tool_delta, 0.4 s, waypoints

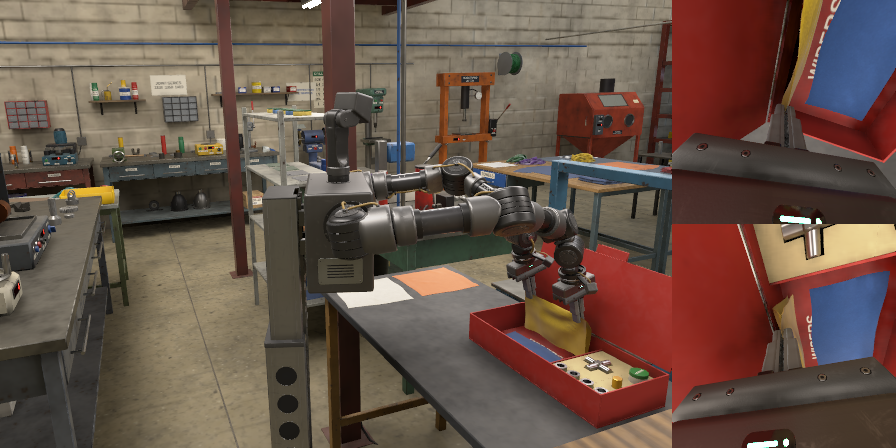R 662 630 1357, 24 97 10, -90 26 -34, 2. L 593 629 1534, 24 97 9, -90 26 -34, 2. Base. Camera 773, -1 25 97, 100 3 0

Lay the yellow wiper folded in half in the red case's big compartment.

R499595543489500500502 L499595544489500500498 B500500500
